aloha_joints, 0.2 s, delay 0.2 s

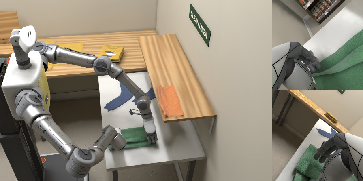R joints 54 65 -82 117 112 -25 -57, 484 -145 801, 0 26 -97, 0 97 26, 48, tips 13 19 134, 25 83 136, 7 83 135, -11 84 131. L joints 91 2 -138 40 -5 30 106, 708 -144 802, 17 21 -96, -11 97 20, 48, tips 13 -18 134, 25 -83 136, 6 -83 135, -11 -83 131. Torso joints 729. Base. Camera 443 -1324 2194, 11 76 -64, 99 -15 0
[1.592, 0.035, -2.414, 0.692, -0.091, 0.518, 1.842, 0.47, 0.013, -0.018, 0.134, 0.025, -0.083, 0.136, 0.006, -0.083, 0.135, -0.011, -0.083, 0.131, 0.944, 1.134, -1.427, 2.041, 1.953, -0.443, -0.994, 0.46, 0.013, 0.019, 0.134, 0.025, 0.083, 0.136, 0.007, 0.083, 0.135, -0.011, 0.084, 0.131, 0.729, 0.000, 0.000, 0.000]

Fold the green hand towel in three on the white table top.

[1.582, 0.067, -2.370, 0.730, -0.090, 0.504, 1.804, 0.47, 0.013, -0.018, 0.134, 0.025, -0.083, 0.136, 0.006, -0.083, 0.135, -0.011, -0.083, 0.131, 0.988, 1.126, -1.478, 2.050, 1.893, -0.431, -0.915, 0.46, 0.014, 0.019, 0.134, 0.025, 0.083, 0.136, 0.007, 0.084, 0.135, -0.011, 0.084, 0.131, 0.729, 0.000, 0.000, 0.000]
